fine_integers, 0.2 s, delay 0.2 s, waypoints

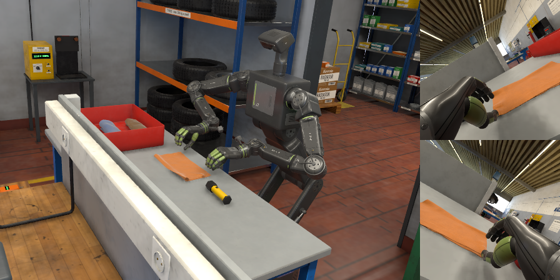R 457 -153 894, 63 17 -76, 77 0 64, 27, tips 15 26 124, 21 68 125, 4 68 125, -13 69 122, -28 71 109. L 456 109 894, 62 -18 -76, -78 0 -63, 27, tips 15 -26 124, 21 -68 125, 4 -68 125, -13 -69 121, -27 -71 109. Base. Camera 1434 1518 1670, -53 -77 -36, -84 54 8
45737,-15254,89358,18115,19242,8415,2746,1480,2569,12431,2101,6808,12523,396,6822,12535,-1252,6858,12164,-2760,7056,10923,45573,10892,89413,-18218,19398,-8431,2699,1460,-2596,12390,2088,-6793,12547,395,-6797,12508,-1254,-6858,12140,-2731,-7070,10903,0,0,0

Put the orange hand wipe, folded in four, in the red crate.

44863,-15274,91317,19352,20211,7118,3158,1490,2428,12429,2099,6943,12523,397,7041,12535,-1251,7100,12164,-2761,7277,10923,44840,10861,91431,-19314,20446,-7094,3135,1467,-2367,12388,2087,-7051,12546,397,-7054,12506,-1252,-7115,12137,-2734,-7208,10903,-8,-39,0
